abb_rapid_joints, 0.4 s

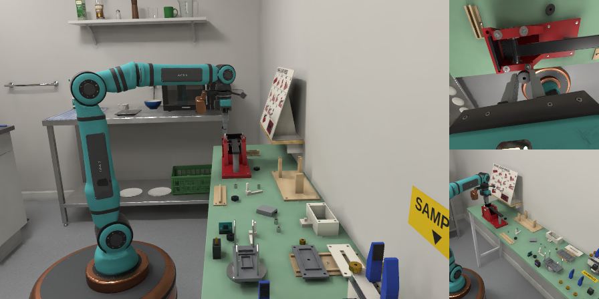R joints -35 -7 100 0 87 -162, 490 299 183, 0 0 -100, 29 -96 0, 24. Camera 761 -1204 490, -17 95 -26, 98 17 -3
MoveAbsJ [-34.9,-7.2,99.5,0.0,87.4,-161.9], vmax, fine, tool0;
g_MoveTo 23.8;

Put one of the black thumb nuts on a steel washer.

MoveAbsJ [-33.9,-7.6,102.1,0.0,85.3,-168.5], vmax, fine, tool0;
g_MoveTo 0.0;
